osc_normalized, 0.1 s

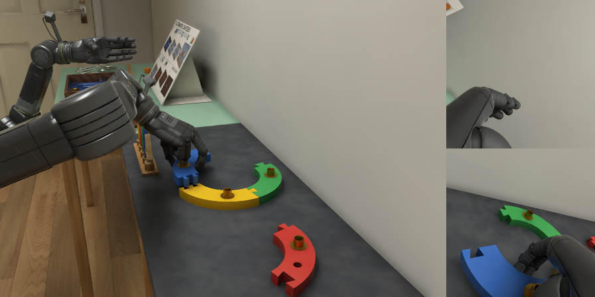R 616 -145 845, 19 9 -98, 73 -68 8, 45, tips 15 17 124, 23 77 125, 6 77 125, -10 43 56, -22 41 51. L 568 203 1072, 29 -95 9, -96 -29 -1, 96, tips 15 12 123, 21 -106 124, 4 -106 125, -13 -107 122, -28 -104 102. Camera 244 -996 1255, 45 81 -38, 87 -49 0

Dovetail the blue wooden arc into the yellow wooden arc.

[0.001, 0.000, -0.012, -0.004, 0.003, 0.001, 0.37, 0.000, 0.000, 0.000, 0.000, 0.000, 0.000, 0.000, 0.000, 0.000, 0.000, 0.000, 0.000, 0.000, 0.000, 0.000, 0.000, 0.000, 0.000, 0.000, 0.000, 0.000, -1.00, 0.000, 0.000, 0.000, 0.000, 0.000, 0.000, 0.000, 0.000, 0.000, 0.000, 0.000, 0.000, 0.000, 0.000, 0.000]
